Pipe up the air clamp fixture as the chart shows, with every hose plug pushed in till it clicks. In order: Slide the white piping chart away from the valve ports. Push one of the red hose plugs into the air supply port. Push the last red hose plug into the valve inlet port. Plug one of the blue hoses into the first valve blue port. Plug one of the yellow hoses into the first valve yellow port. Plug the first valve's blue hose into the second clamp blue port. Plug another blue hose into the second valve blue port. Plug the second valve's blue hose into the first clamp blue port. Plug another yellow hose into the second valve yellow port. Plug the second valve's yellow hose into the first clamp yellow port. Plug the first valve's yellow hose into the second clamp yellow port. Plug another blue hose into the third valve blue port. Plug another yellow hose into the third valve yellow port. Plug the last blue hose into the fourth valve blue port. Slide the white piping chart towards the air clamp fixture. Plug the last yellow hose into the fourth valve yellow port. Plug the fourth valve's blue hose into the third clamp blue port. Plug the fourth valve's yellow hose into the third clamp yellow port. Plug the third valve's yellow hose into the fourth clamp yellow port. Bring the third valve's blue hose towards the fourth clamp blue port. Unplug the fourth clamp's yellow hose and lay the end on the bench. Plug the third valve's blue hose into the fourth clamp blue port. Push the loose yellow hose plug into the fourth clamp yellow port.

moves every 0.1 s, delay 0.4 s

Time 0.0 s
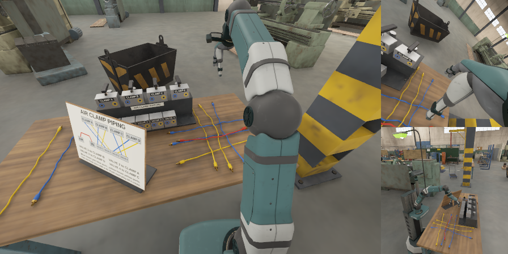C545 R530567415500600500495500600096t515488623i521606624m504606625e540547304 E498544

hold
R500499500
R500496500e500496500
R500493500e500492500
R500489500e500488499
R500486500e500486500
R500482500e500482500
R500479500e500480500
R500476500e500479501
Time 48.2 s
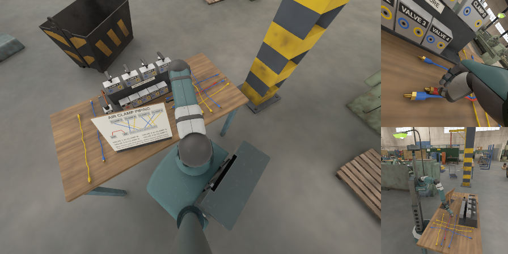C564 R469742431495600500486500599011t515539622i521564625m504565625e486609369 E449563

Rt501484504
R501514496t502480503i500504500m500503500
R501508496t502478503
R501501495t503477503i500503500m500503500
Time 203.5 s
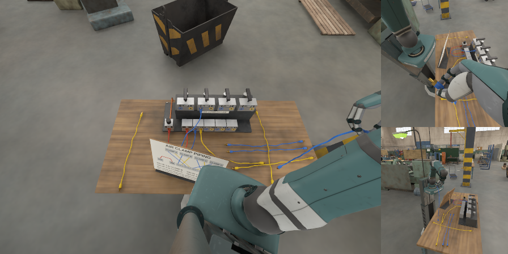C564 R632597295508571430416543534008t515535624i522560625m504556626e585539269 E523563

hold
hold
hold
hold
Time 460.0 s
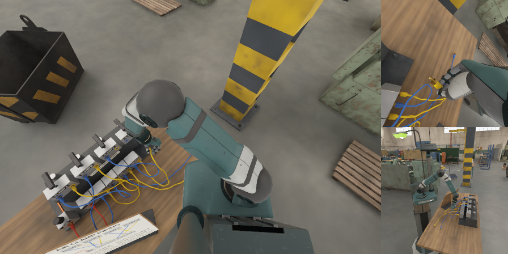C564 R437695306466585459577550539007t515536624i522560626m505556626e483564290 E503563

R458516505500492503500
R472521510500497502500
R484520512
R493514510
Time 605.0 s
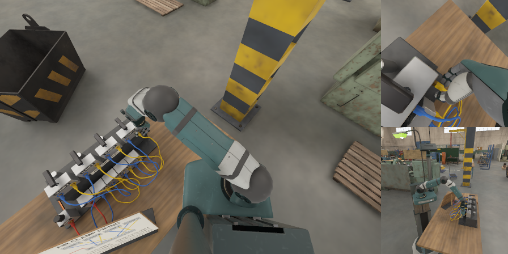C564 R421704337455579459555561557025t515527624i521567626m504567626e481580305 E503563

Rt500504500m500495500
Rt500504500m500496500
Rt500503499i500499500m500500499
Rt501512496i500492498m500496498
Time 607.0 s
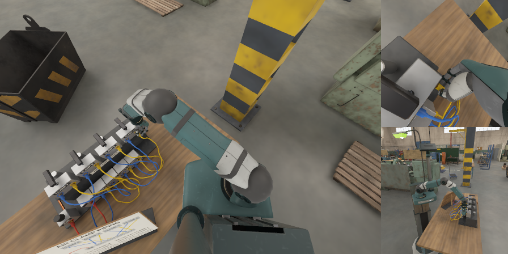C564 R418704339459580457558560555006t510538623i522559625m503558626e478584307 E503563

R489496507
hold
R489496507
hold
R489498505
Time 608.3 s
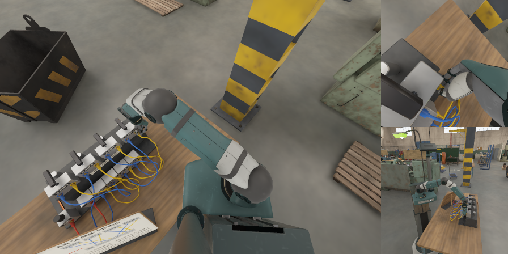C564 R418703340458580457558560555006t511539623i522560626m503559627e479584307 E503563

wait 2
R495500502t506516494i499486495m502490495
R497500501500500501500t505511497i500489497m502491497
R499501499500500500500t505506499i500493498m501493497
R501501498t504504499i499494498m501494497
R501501498
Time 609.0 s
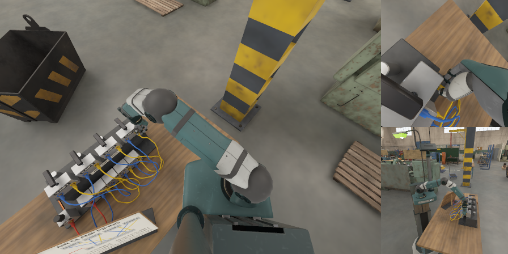C564 R418703340458580457558560556005t511539623i521560626m503559627e479584306 E503563

hold
Rm500495499
hold
R500500500
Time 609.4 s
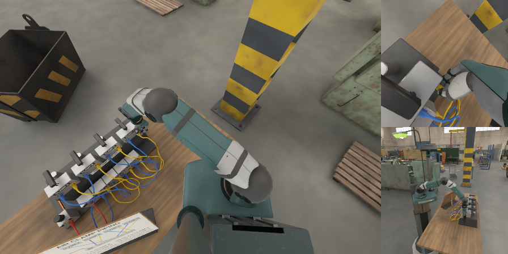C564 R419703339458580457558560555006t514537624i521559625m504557625e480583306 E503563

hold
hold
hold
R500500500
hold
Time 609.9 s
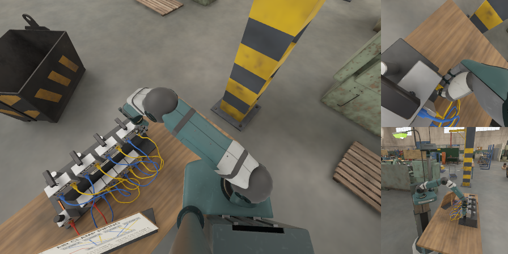C564 R420703339458580457558560556006t514536624i521559625m503556626e480582306 E503563

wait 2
Ri500495499
Rt502505499i500497499m501499499
Rt501498500i500502500m501505499
Rt501491500i500508500m500511500
Rt501490500i500509500m500512500
Rt501491500i500508500
Ri500504500
Rt500498500
hold
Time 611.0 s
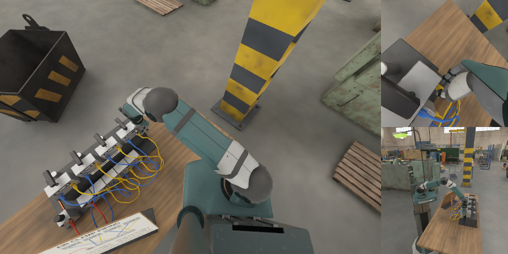C564 R420703339458580457558560556020t515530624i521565625m504565626e480582306 E503563

R504496500
R509489501500501500500
R519480498500502500500
R529471492500503500500
R539466489500503500500
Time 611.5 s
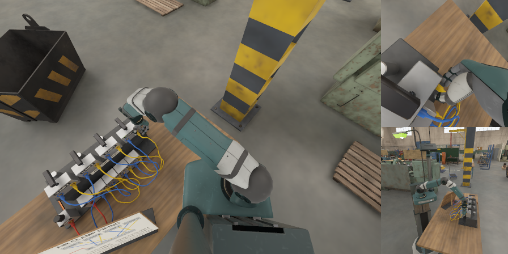C564 R420703339458580457558560556029t515525624i521569625m504569626e481582306 E503563

R546463490500504499500
R550463494499506499500
R552464499499507499500
R552465502499508499500
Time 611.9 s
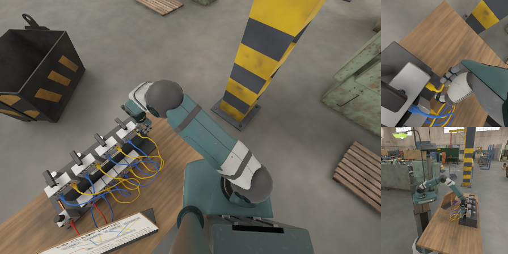C564 R429693337456580459559560554029t515525624i521569625m504569626e488568304 E503563

R553464503499509499500
R552465503500509500500
R550467503500509500500
R544471503499509499500
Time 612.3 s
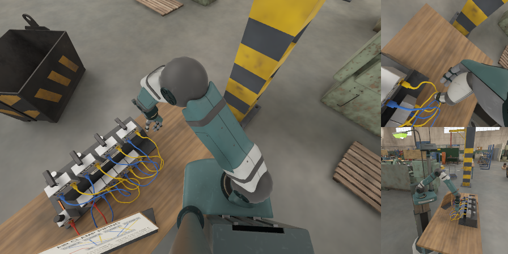C564 R452676336452580463565560547029t515525624i521569625m504569626e503550299 E503563

R537475503499508499500
R528481502499507499500
R520486501499505500500
R511492501500503500500
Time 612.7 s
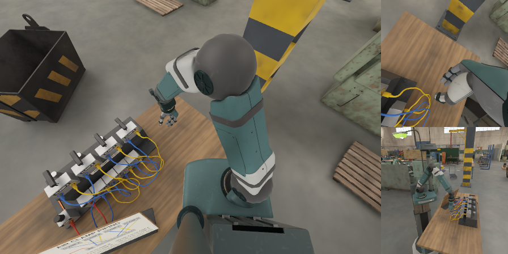C564 R470664338448580470570560539029t515525624i521569625m504569626e519539293 E503563

R504497501
hold
hold
hold
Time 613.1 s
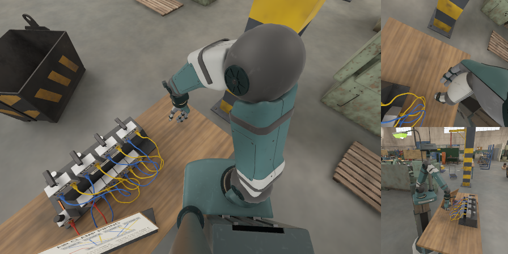C564 R481657339446580474573560532029t515525624i521569625m504569626e526535288 E503563

hold
hold
hold
hold
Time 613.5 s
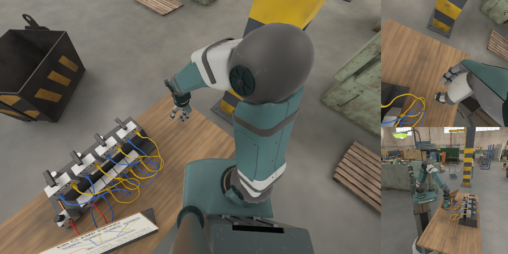C564 R481657339446580474573560532029t515525624i521569625m504569626e526535288 E503563

hold
hold
hold
hold
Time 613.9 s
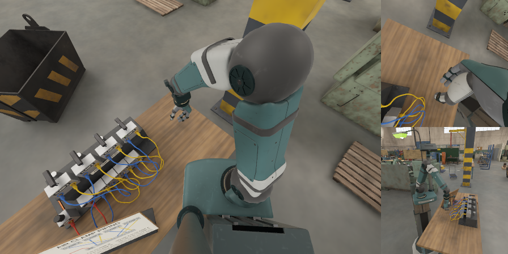C564 R481657339446580474573560532029t515525624i521569625m504569626e526535288 E503563

hold
hold
hold
hold
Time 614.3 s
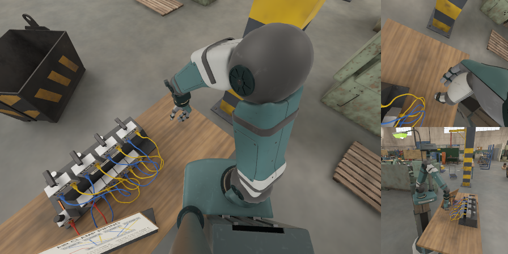C564 R481657339446580474573560532029t515525624i521569625m504569626e526535288 E503563

done
